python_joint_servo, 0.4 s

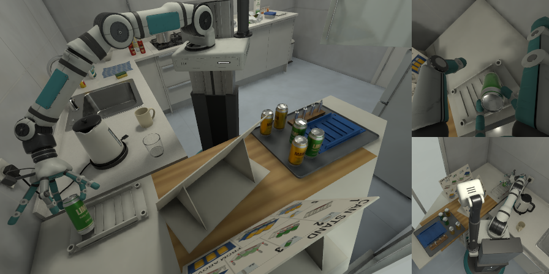R joints 32 76 47 54 55 76, 798 -265 153, 53 45 -72, -55 -47 -69, 90, tips 0 -54 146, 113 -37 129, 31 42 146, -32 43 146, -112 -37 130. Torso joints 871. Camera 942 301 637, -69 -28 -67, -26 96 -13
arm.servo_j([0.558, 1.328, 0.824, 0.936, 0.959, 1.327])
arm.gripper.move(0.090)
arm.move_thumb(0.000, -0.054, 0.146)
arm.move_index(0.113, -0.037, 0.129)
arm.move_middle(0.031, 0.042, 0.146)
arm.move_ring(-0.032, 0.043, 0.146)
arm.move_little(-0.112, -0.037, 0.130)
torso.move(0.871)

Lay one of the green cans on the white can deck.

arm.servo_j([0.527, 1.326, 0.891, 0.811, 0.802, 1.341])
arm.gripper.move(0.078)
arm.move_middle(0.016, 0.043, 0.144)
arm.move_ring(-0.016, 0.043, 0.144)
arm.move_little(-0.113, -0.037, 0.129)
